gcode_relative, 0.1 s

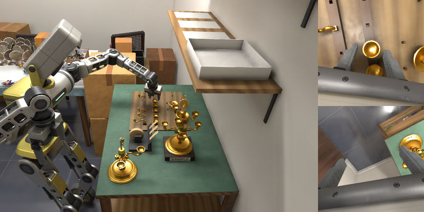R 279 -319 348, 0 0 -100, 0 100 0, 110. L 464 507 64, 3 37 -93, 100 -9 -1, 53. Base. Camera 735 -818 966, -14 80 -58, 98 21 5

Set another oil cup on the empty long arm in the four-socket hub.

T2 G91 G1 X0.7 Y1.1 Z-7.2
